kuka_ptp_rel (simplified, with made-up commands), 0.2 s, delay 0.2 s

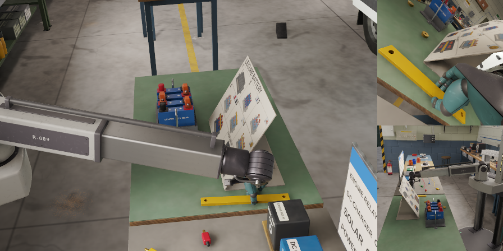R joints 37 81 289 37 -85 -107, 707 -356 15, 8 -4 -100, 43 90 0, 22, tips 15 28 122, 23 66 123, 6 65 123, -8 30 74, -17 31 65. Torso joints 701. Base. Camera 81 -1217 949, 38 76 -54, 88 -47 -5

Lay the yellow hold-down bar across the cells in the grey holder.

PTP_REL {A1 0.07, A2 1.10, A3 -3.0, A4 -0.05, A5 -0.91, A6 0.61}
GRIP(7.7)
SET_ring({ring_x 0.1, ring_y -0.6, ring_z -2.2})
SET_little({little_x -0.2, little_y -0.1, little_z -1.4})
